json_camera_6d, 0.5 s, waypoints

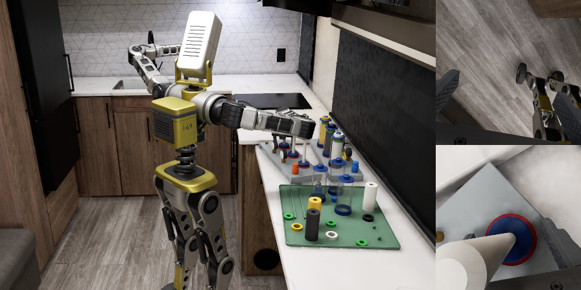R 333 -10 2124, 14 64 76, 96 9 -26, 74. L -128 -306 2243, 1 92 38, 68 27 -69, 110. Base. Camera 862, -1 -93 -38
{"right": {"position": [0.333, -0.010, 2.124], "rotation": [0.236, -0.764, 0.600, 0.961, 0.094, -0.259], "gripper": 0.074}, "left": {"position": [-0.128, -0.306, 2.243], "rotation": [0.737, -0.267, 0.620, 0.675, 0.271, -0.686], "gripper": 0.110}, "base": [0.000, 0.000, 0.000]}

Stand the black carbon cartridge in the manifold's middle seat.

{"right": {"position": [0.333, -0.100, 2.073], "rotation": [0.239, -0.765, 0.598, 0.961, 0.097, -0.260], "gripper": 0.074}, "left": {"position": [-0.128, -0.306, 2.243], "rotation": [0.737, -0.266, 0.621, 0.675, 0.271, -0.686], "gripper": 0.110}, "base": [0.000, 0.000, 0.000]}
